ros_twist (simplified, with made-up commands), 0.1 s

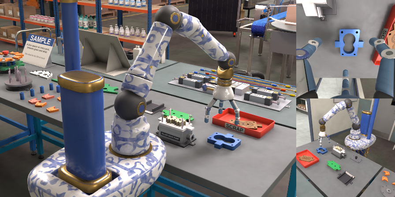R 488 -142 124, -1 0 -100, 87 -49 -1, 125, tips 0 -70 147, 61 35 147, -61 35 147. Base. Camera -877 -813 784, 73 57 -36, 62 -79 1

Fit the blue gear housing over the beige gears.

twist: {linear: {x: 0.024, y: -0.045, z: -0.081}, angular: {x: 0.00, y: 0.00, z: 0.00}}
gripper: {position: 0.125}
thumb: {thumb_x: 0.000, thumb_y: 0.000, thumb_z: 0.000}
index: {index_x: 0.000, index_y: 0.000, index_z: 0.000}
middle: {middle_x: 0.000, middle_y: 0.000, middle_z: 0.000}
cmd_vel: {linear: {x: 0.000, y: 0.000}, angular: {z: 0.00}}
